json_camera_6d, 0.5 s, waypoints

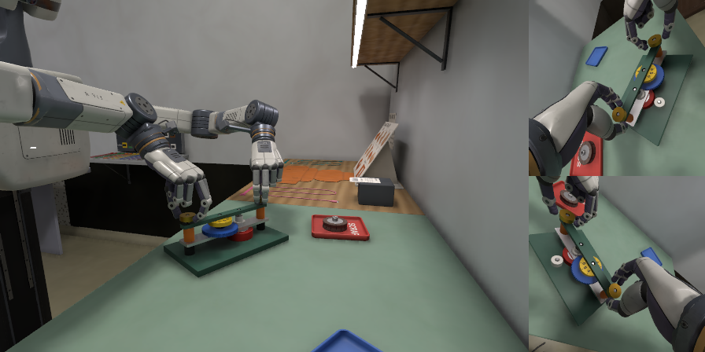R -157 77 603, 0 98 20, 95 6 -32, 34, tips 16 23 124, 24 71 125, 6 72 125, -10 42 58, -22 41 52. L -11 49 735, 0 98 21, -11 -21 97, 32, tips 15 -23 124, 24 -70 125, 6 -71 126, -9 -41 57, -22 -40 52. Base. Camera 1121, 0 -98 -20
{"right": {"position": [-0.157, 0.077, 0.603], "rotation": [0.326, -0.192, 0.926, 0.945, 0.061, -0.320], "gripper": 0.034, "thumb": [0.016, 0.023, 0.124], "index": [0.024, 0.071, 0.125], "middle": [0.006, 0.072, 0.125], "ring": [-0.010, 0.042, 0.058], "little": [-0.022, 0.041, 0.052]}, "left": {"position": [-0.011, 0.049, 0.735], "rotation": [-0.994, 0.024, -0.106, -0.109, -0.210, 0.972], "gripper": 0.032, "thumb": [0.015, -0.023, 0.124], "index": [0.024, -0.070, 0.125], "middle": [0.006, -0.071, 0.126], "ring": [-0.009, -0.041, 0.057], "little": [-0.022, -0.040, 0.052]}, "base": [0.000, 0.000, 0.000]}

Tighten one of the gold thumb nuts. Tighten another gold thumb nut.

{"right": {"position": [-0.159, 0.077, 0.602], "rotation": [-0.531, -0.169, 0.830, 0.847, -0.110, 0.520], "gripper": 0.037, "thumb": [0.015, 0.021, 0.124], "index": [0.024, 0.073, 0.125], "middle": [0.006, 0.072, 0.125], "ring": [-0.010, 0.041, 0.063], "little": [-0.021, 0.039, 0.058]}, "left": {"position": [-0.011, 0.050, 0.732], "rotation": [-0.552, 0.170, -0.816, -0.834, -0.113, 0.541], "gripper": 0.038, "thumb": [0.015, -0.021, 0.124], "index": [0.023, -0.074, 0.125], "middle": [0.006, -0.074, 0.126], "ring": [-0.010, -0.040, 0.064], "little": [-0.021, -0.039, 0.058]}, "base": [0.000, 0.000, 0.000]}
